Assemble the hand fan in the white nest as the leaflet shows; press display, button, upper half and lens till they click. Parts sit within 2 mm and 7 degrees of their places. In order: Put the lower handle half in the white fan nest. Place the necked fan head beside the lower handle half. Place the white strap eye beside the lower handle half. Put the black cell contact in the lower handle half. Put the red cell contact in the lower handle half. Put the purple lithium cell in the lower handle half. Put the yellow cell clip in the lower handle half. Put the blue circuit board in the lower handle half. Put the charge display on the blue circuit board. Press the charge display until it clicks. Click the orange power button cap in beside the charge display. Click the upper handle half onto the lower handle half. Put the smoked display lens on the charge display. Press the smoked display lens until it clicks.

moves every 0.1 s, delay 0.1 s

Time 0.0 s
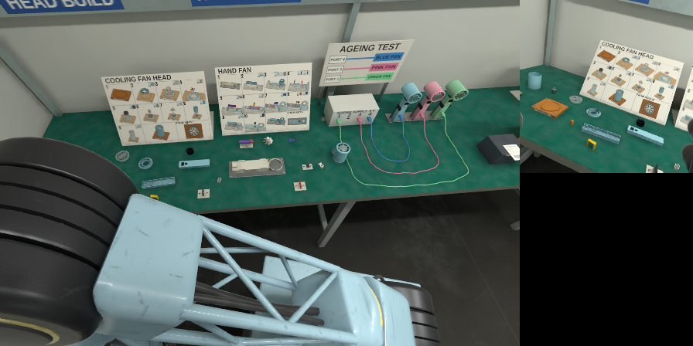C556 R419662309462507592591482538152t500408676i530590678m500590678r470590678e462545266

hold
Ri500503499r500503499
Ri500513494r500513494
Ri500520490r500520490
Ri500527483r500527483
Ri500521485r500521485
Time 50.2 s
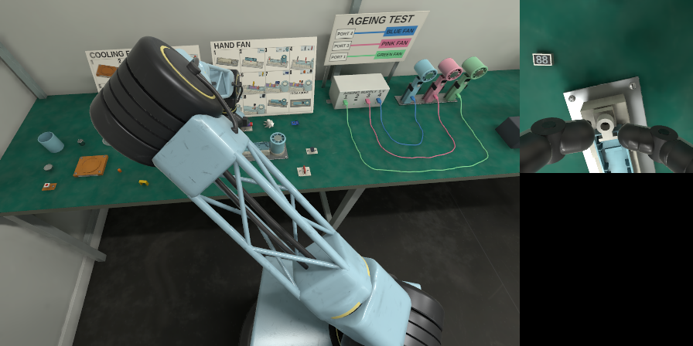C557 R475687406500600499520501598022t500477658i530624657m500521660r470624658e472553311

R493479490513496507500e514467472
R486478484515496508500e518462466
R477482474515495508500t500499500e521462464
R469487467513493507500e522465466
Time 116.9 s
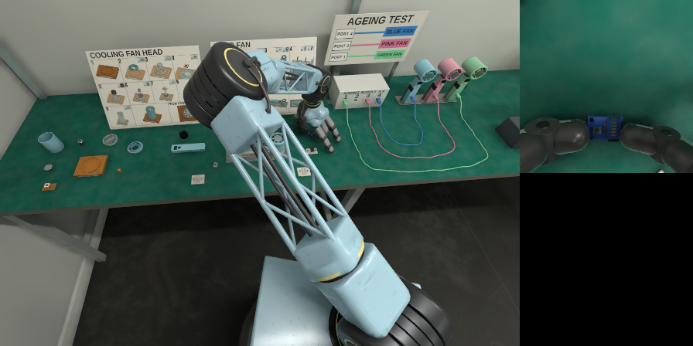C556 R555698431514599507576494436026t500473658i530611667m500522660r470617664e486573344

Ri500510492
Ri500507494r500505495
hold
Ri500503498r500503497
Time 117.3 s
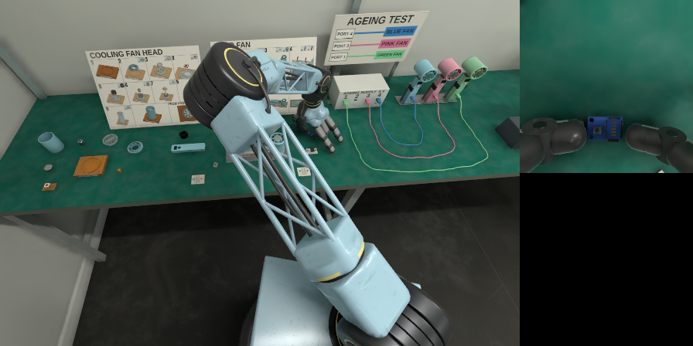C556 R555698431514599507576494436032t500471658i530621659m500527660r470622660e486573344

Rr500503497
Rr500503497
Rr500503497
Rr500503497
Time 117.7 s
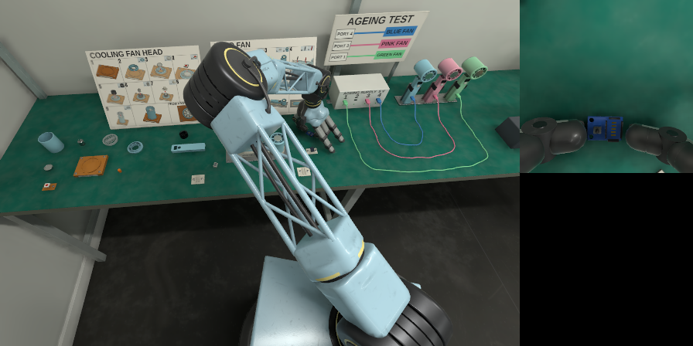C556 R555698431514599507576494436032t500471658i530625657m500527660r470618663e486573344

Rr500506494
R500497500
R500492499r500507494
R500489499500498500500m500499500
R500491500499494500500t500502499i500498501m500497499r500503497
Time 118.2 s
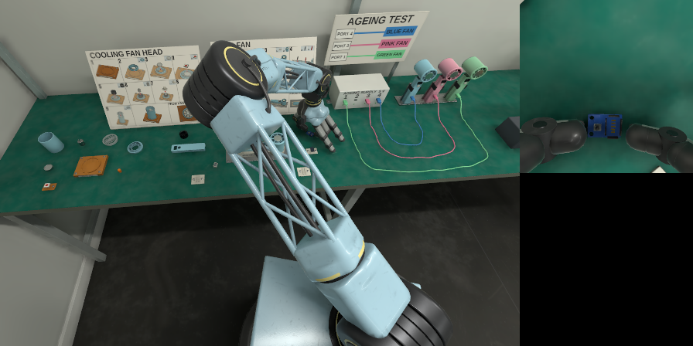C556 R555696431514599507576494436032t500471658i530624657m500527660r470621661e486572343

R500494500498489500500t500501500i500500499m500499500r500503497
R501496500498486499500t500501500i500501499m500499500r500502498
R501496500498483499500t500502499i500497503m500498499r500501499e505493499
R500498500498482499500t500499500i500501500m500500501r500504496
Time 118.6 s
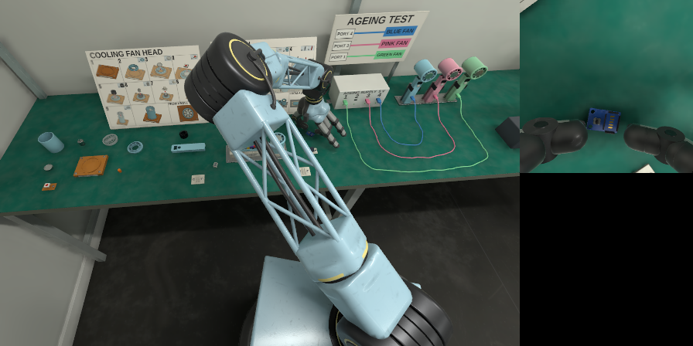C556 R555693431513599507586492449030t500472658i530624657m500525660r470621661e488569343

R500498500498481499500t500501499i500498502m500497499r500503498
R501497499498481499500t500501501i500502498m500500501r500505495
R501496500498481499500t500501500i500500499m500498499r500503497
R500497500498481499500t500501501i500502498m500501501r500503497
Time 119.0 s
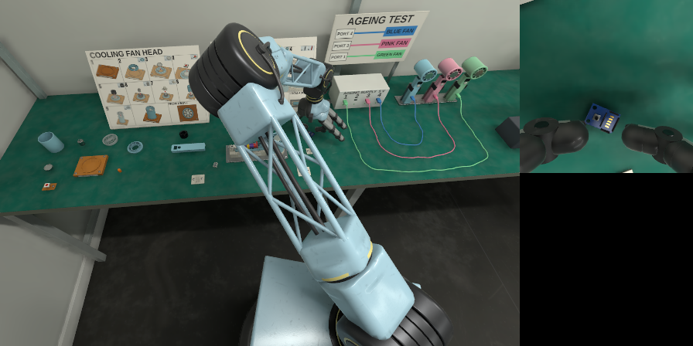C556 R555692431513599508596490474027t500473657i530623658m500523660r470623659e491565342

R500496500498481499500m500501500
R501496499498481499500r500501499e506492499
R501497500498482499500e506493499
R501497500498482498500
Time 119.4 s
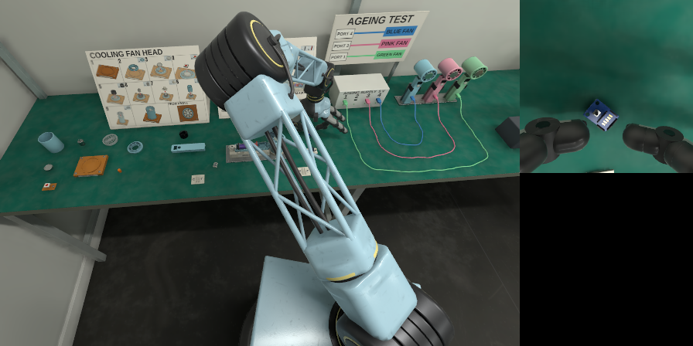C556 R555691431512599508599488501027t500474658i530625657m500524660r470625657e494561342

R501497500498481498500
R501497499498481499500
R502498499498481499500
R503499499498481499500
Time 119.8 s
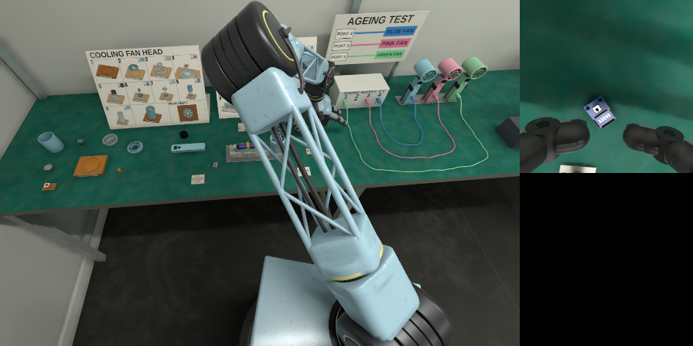C556 R555690431512599509595486527028t500474658i530625657m500524660r470625657e498557342

R502500498498482499500
R501501499498484499500
R502501499498486499500e505497501
R501502500499488499500
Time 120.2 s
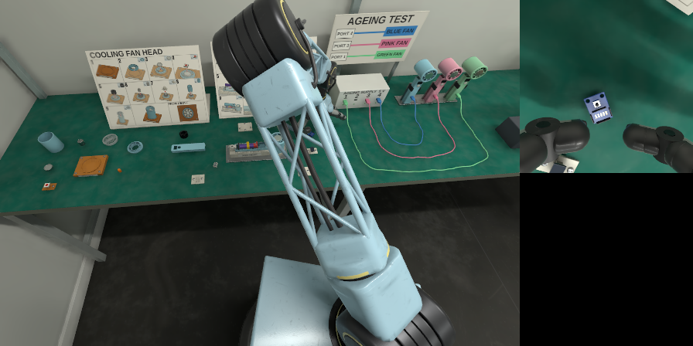C556 R556690430512599509586486550028t500474658i530625657m500524660r470625657e503554342

R500502500499491499500
R500500500499494500500
R500500500500497500500
R500500500500498500500
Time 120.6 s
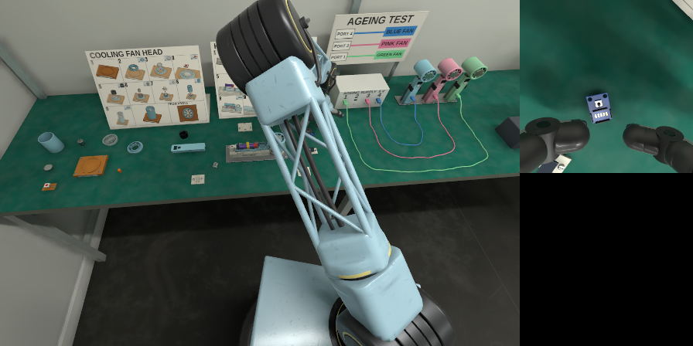C556 R556690430511599509579486560028t500474658i530625657m500524660r470625657e504553342

hold
hold
hold
R501503499
R501507499
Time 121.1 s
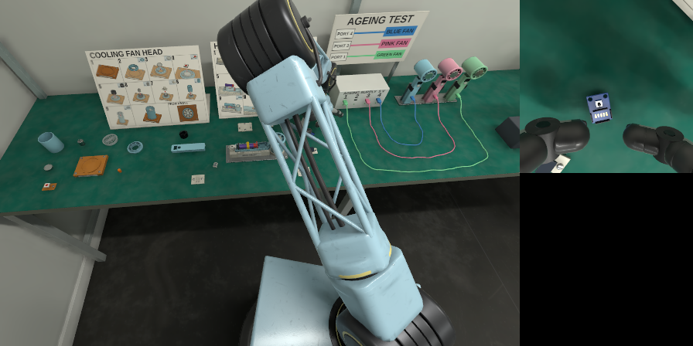C556 R556691430511599509578486561028t500474658i530625657m500524660r470625657e504553342

R500511500500499500500
R500513500
R500512500
R500510500
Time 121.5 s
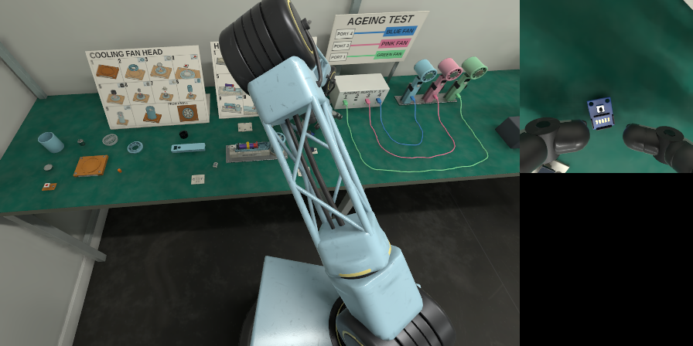C556 R556694430511599509578486562028t500474658i530625657m500524660r470625657e505555344

R500506500
R500504500
R500502500
hold
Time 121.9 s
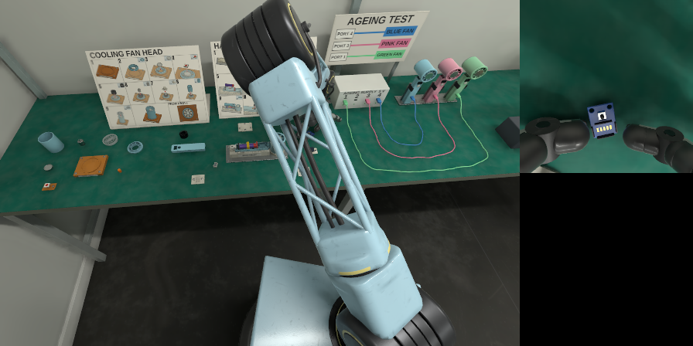C556 R556698430511599509578486562028t500474658i530625657m500524660r470625657e505556345

hold
Rt500504500m500497500
Rt500505500m500495500
Rt500505500
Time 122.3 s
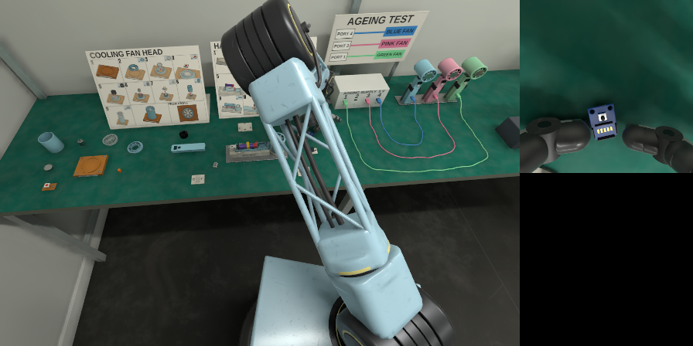C556 R556698430511599509578486562024t500475658i530625657m500523660r470625657e505556345

Rt500504500m500495500
Rt500503500m500495500
Rt500498500m500499500
Rt500500499i500497503m500497498r500497503
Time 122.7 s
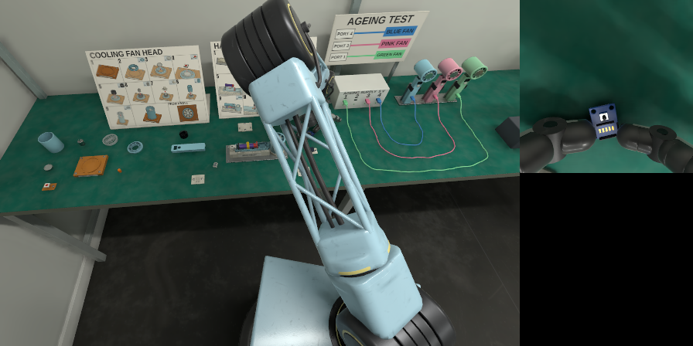C556 R556698430511599509578486562017t500479659i530625657m500519661r470625657e505556345

Ri500493506r500494505
Rt500502499i500493506m500497499r500493506
Ri500494505r500492506
Ri500494504r500493505
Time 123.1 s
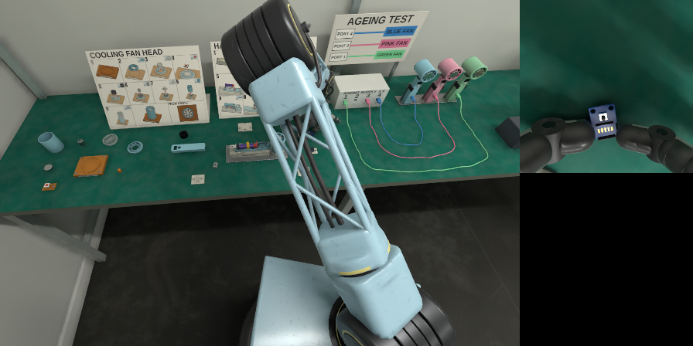C556 R556698430511599509578486562017t500478658i530619662m500518660r470619662e505556345

Rr500494504
Ri500496503r500496503
Rt500502499i500497502m500497498
R500498500
R500495500
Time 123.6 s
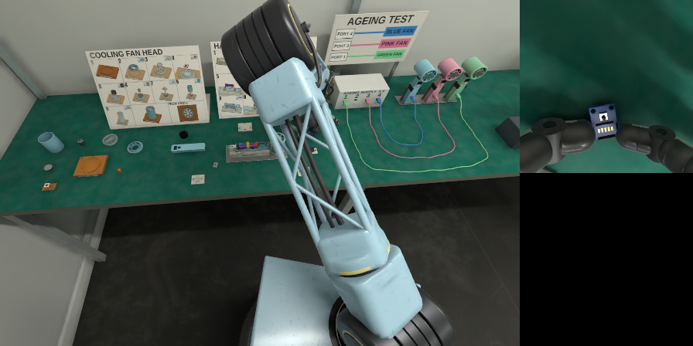C556 R556698430511599509578486562017t500478658i530612667m500518660r470611667e505556345

R501489499501499501500
R501485499502499501500
R501480499504496502500
R499477498506493502500e512474484
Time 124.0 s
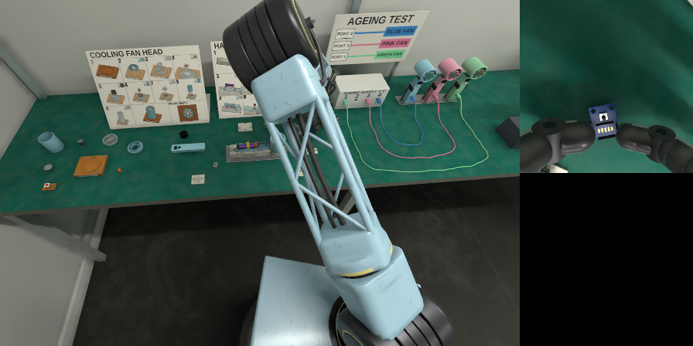C556 R556694430510599510577485562017t500478658i530611668m500518660r470611668e506553343

R498469497509489503500e520464477
R495464495511488503500
R490460493512486503500
R482460491511484502500
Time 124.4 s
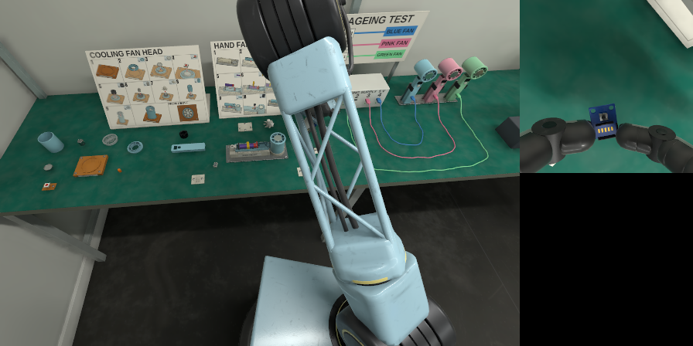C556 R555683429505597523569480570017t500478658i530611668m500518660r470611668e514539335

R470466486508483500500
R459475482505482499500
R450487479502481498500
R447495478500481497500
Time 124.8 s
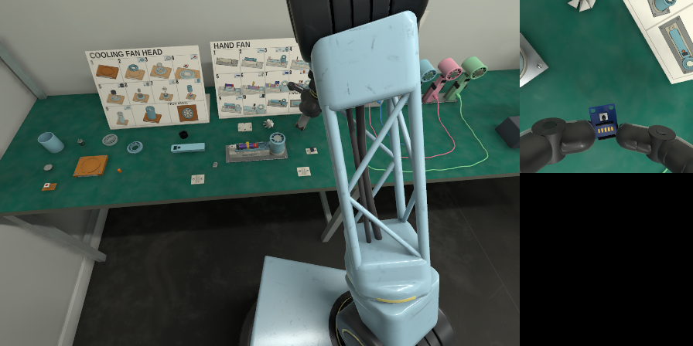C556 R544669425498594535551471581017t500478658i530611668m500518660r470611668e522524320

R447500478499481496500e485494481
R446502478497481496500
R450506480494482495500
R455513483492484494500
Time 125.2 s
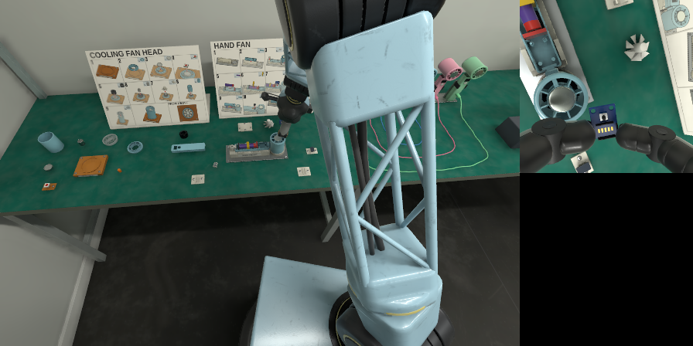C556 R522668416493594533526470592017t500478658i530611668m500518660r470611668e518521311

R465522487491485494500
R475528491492487494500
R487528496493489495500
R493525498494491496500
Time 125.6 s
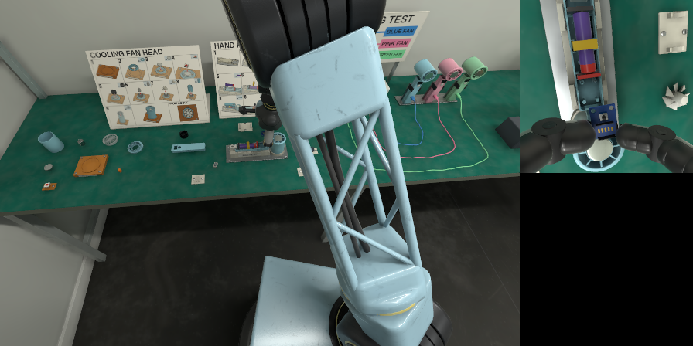C556 R507677409496598520502480598017t500478658i530611668m500518660r470611668e505528315

R498519500496494498500e492513514
R501514500e495509510
R500509500
R500505500
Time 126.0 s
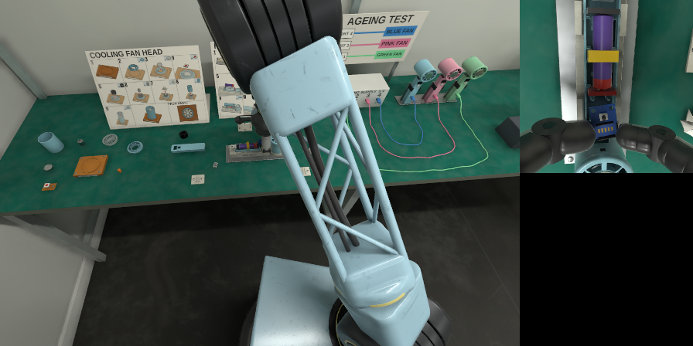C556 R506684409498599515494485599017t500478658i530611668m500518660r470611668e503532319

R500502500
hold
hold
R500500499499504500500
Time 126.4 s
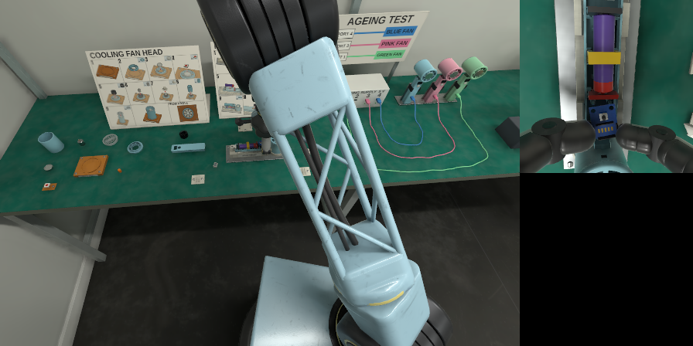C556 R506686409498599515494485599017t500478658i530611668m500518660r470611668e503533320

R500500499499509500500
R500500499499512500500
R500500499499511500500
R500500499499507500500
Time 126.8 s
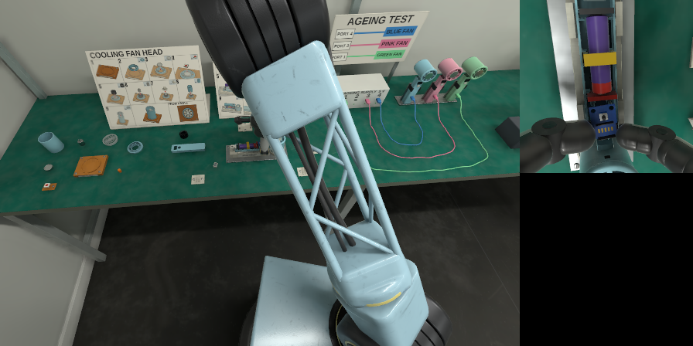C556 R506686409499599514504486599017t500478658i530611668m500518660r470611668e501534319

R500502499
R501502500
R501503500
R500504501
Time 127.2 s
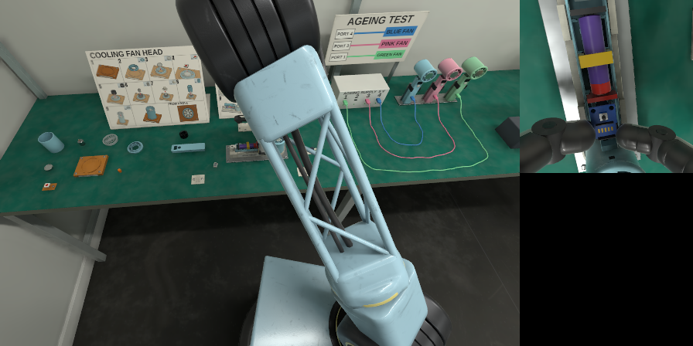C556 R506686408500599513510487599017t500478658i530611668m500518660r470611668e499535319

R500504500
R500504500
R500504499
R500504500
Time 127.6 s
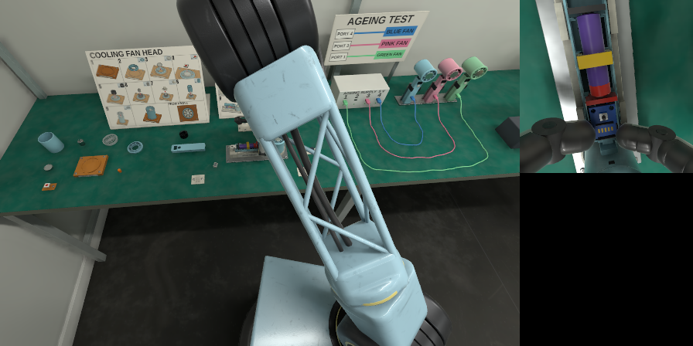C556 R506688409500599513510487599017t500478658i530611668m500518660r470611668e499536320

R500503500
R500502500
hold
hold
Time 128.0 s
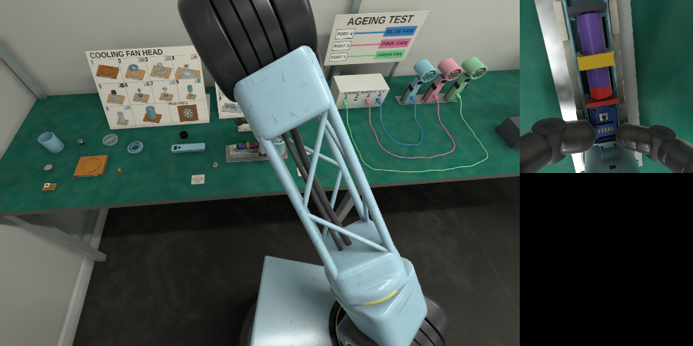C556 R506689409500599513510487599016t500479657i530611668m500518660r470611668e499536321

Rt500501501m500495498
hold
hold
Rm500498499
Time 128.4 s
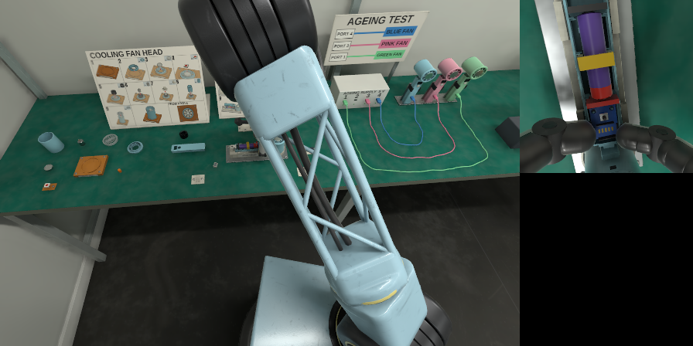C556 R506689409500599513510487599016t500479657i530611668m500518660r470611668e499536321

Rt500500499m500500499
Rt500499500m500501500
Rm500501500
Rt500498500m500501500
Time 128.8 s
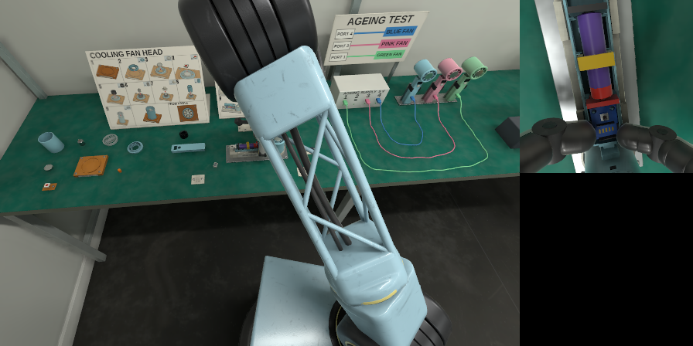C556 R506689409500599513510487599017t500479657i530611668m500519660r470611668e499536321

Rt500497500m500502500
Rt500495501m500503500
Rt500495501m500503500
Rt500495501
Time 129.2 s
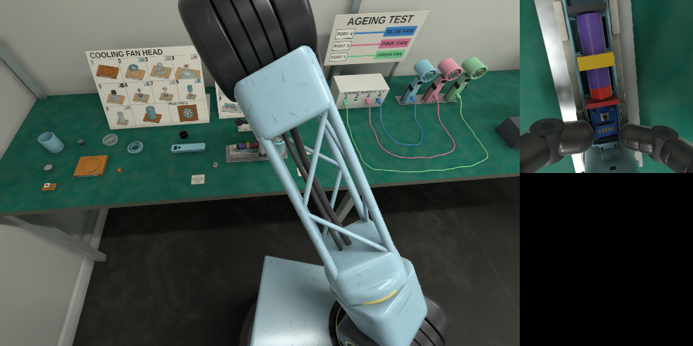C556 R506689409500599513510487599021t500477656i530611668m500521660r470611668e499536321

hold
hold
hold
hold
R500496500t500498502
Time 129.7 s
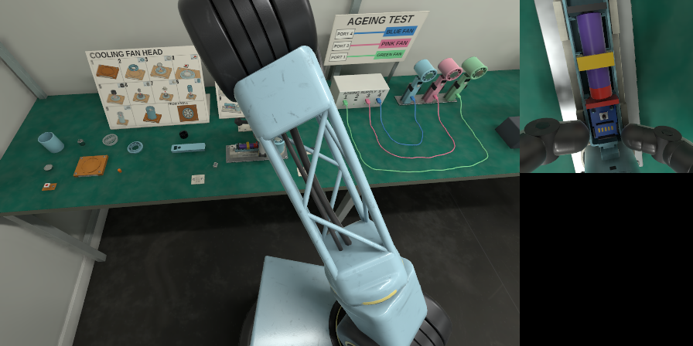C556 R506689409500599513510487599026t500474656i530611668m500523660r470611668e499536321

R500491500501498500500t500501502i500514489m500499500r500514489
R500488499501494500500t500502500i500512491m500497498r500512491
R500488499502490500500t500503499i500504497r500504497
R499488499503487500500t500501500i500504497m500499500r500504497
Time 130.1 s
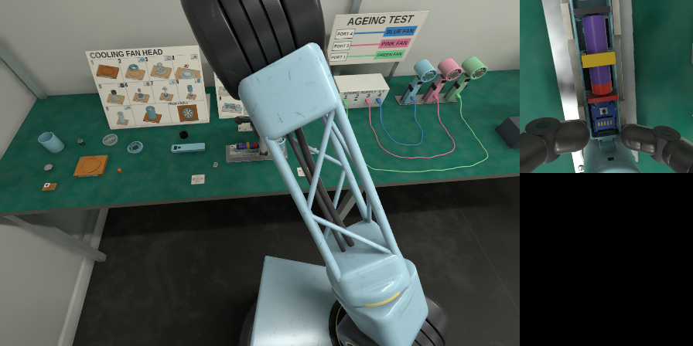C556 R506686409499599514505486599024t500474658i530621660m500521659r470622660e500534319

R498488499504484500500t500501500m500501501
R496487498504482500500
R495487498505481499500t500501500i500501499e515487491
R492488496505480499500r500501499e513488490
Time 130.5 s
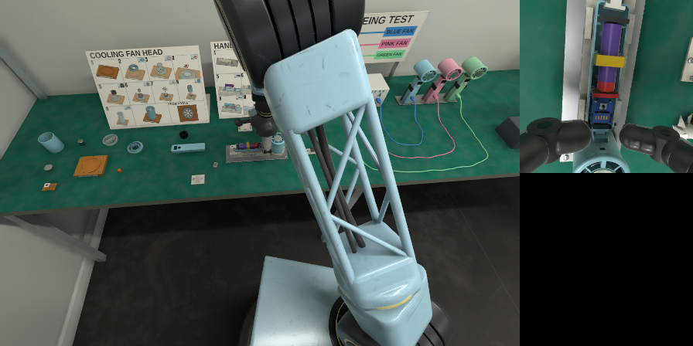C556 R504681408496598519482481596023t500475658i530624657m500521660r470624658e507529317

R491489495505480498500e513488491
R490491496505481498500e514489493
R489492495505481498500e514490494
R488495494505481498500r500502498
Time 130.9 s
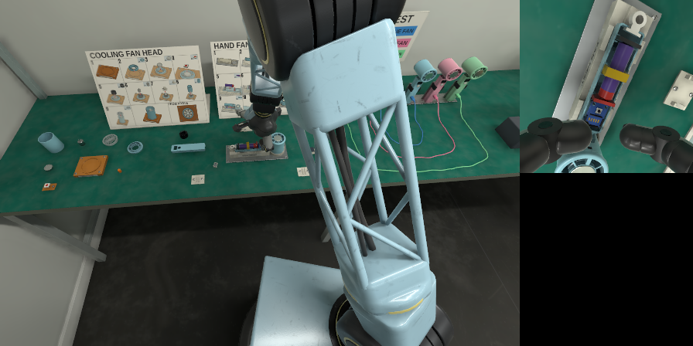C556 R500677407493597525456475586023t500476658i530625657m500521660r470623658e512524313

R487495495505481498500
R487496494505481498500
R487497494505481497500
R486498494505481497500
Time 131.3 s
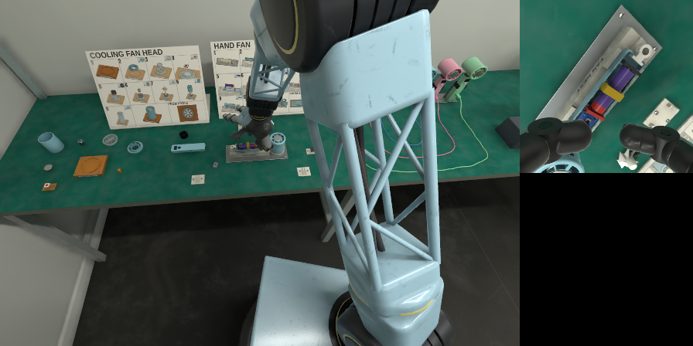C556 R495675404489595529434471569023t500476658i530625657m500521660r470623659e517521311

R486499495505481497500
R487500495504481496500
R487500494503481495500
R485499494503481495500
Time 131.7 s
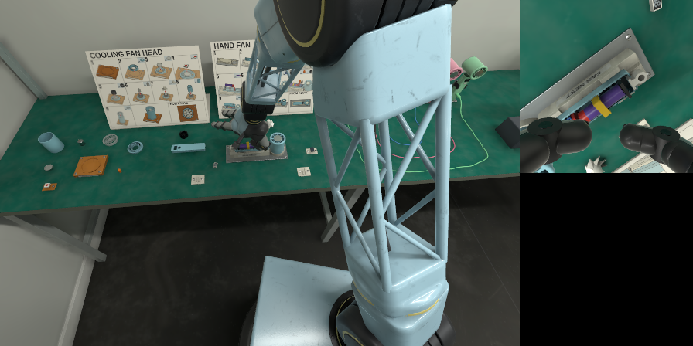C556 R489675402486594531416472547023t500476658i530625657m500521660r470623659e520520311

R485499495503481495500
R487500495502481495500
R486500495502481495500
R486500495503481495500
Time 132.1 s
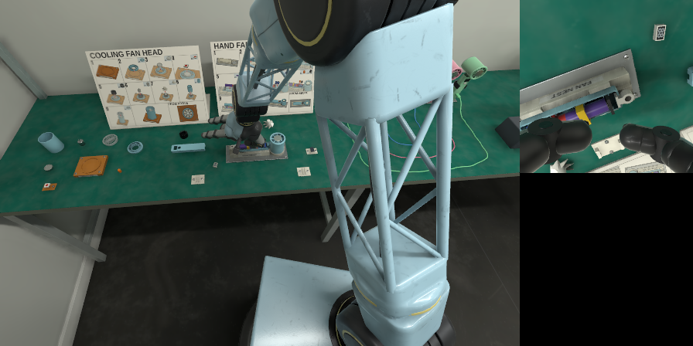C556 R483675400485594531405477521023t500476658i530625657m500521660r470623659e521519311

R486499494503481495500
R486500494503481494500
R486500495503481495500
R486500495503481495500
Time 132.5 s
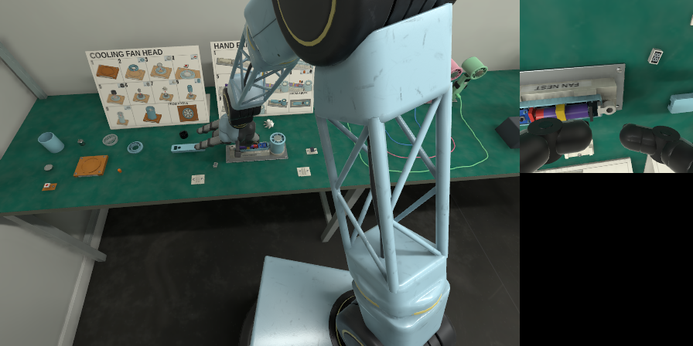C556 R477675398484594530401485494023t500476658i530625657m500521660r470623659e521520311

R487500495503481495500
R485501494503481495500e496502500
R485501494502481494500
R486502495501481494500
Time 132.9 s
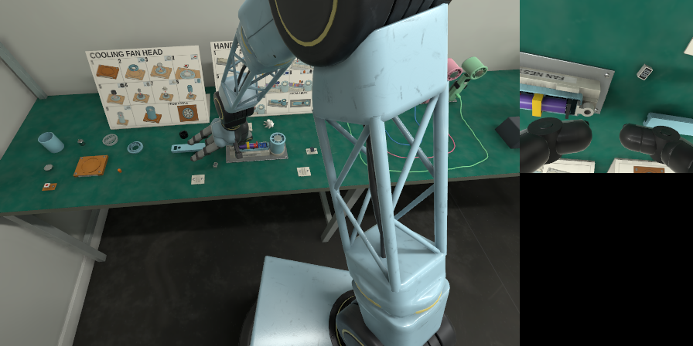C556 R472675396482594530406493467023t500476658i530625657m500521660r470623659e520520311

R487502496500481493500
R488504496499482493500
R486505496498481493500
R487506496498481493500
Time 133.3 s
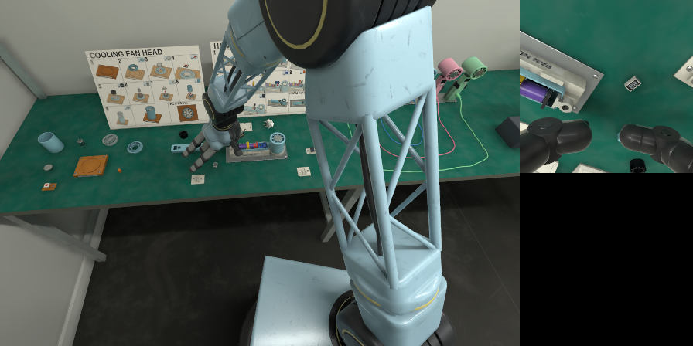C556 R466676394485596524420502441023t500476658i530625657m500521660r470623659e518522314

R489507497497482493500
R489508497497482493500
R490510498496482494500
R492512498496482494500
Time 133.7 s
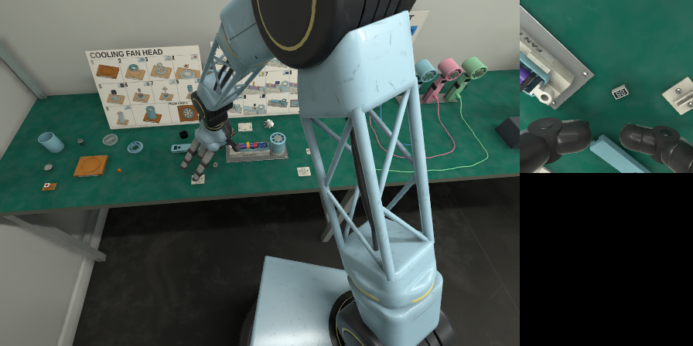C556 R462679392489598518436506424023t500476658i530625657m500521660r470623659e517525318

R493512498495482494500
R494512498495481494500e495514517
R496513500494482494500
R497512500495483495500
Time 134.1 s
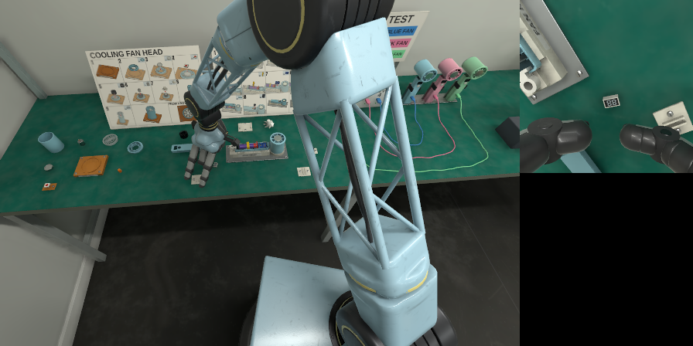C556 R459684391494599508458505409023t500476658i530625657m500521660r470623659e516530325

R498511500495485496500
R500509500495488497500
R500508501496490497500
R500508500497494498500
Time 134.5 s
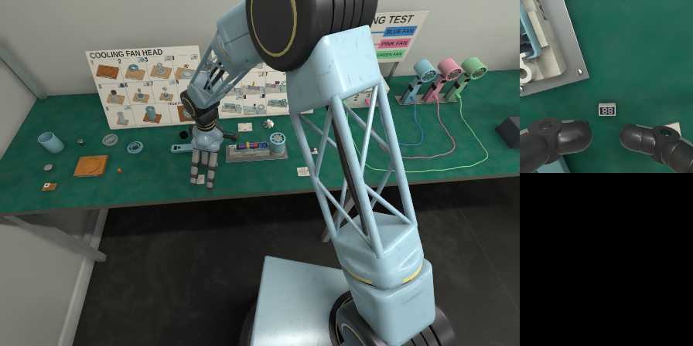C556 R458689391498600500477500403023t500476658i530625657m500521660r470623659e516536332

R500506500499497499500
R500505500
hold
R500501500
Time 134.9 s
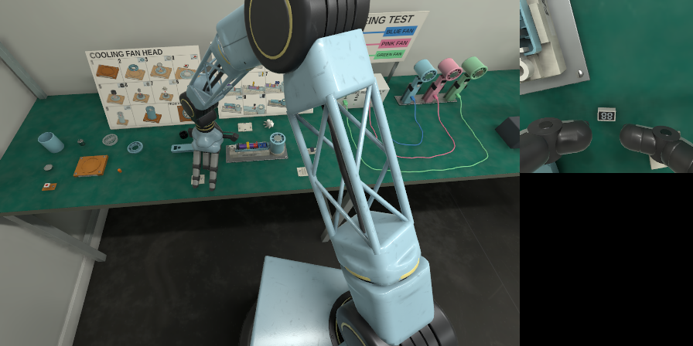C556 R458691391500600499482499402023t500476658i530625657m500521660r470623659e515539334

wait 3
R500502499500499500500
R500505499
R500510498
R500513499
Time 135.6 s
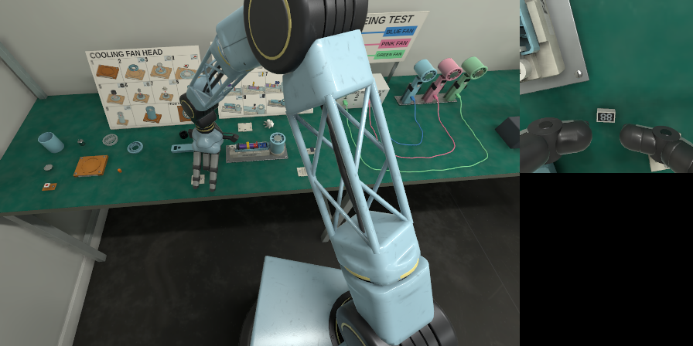C556 R458693391500600499482499402023t500476658i530625657m500521660r470623659e514539335

R500512499500499500500
R500510500
R500506500
R500504500
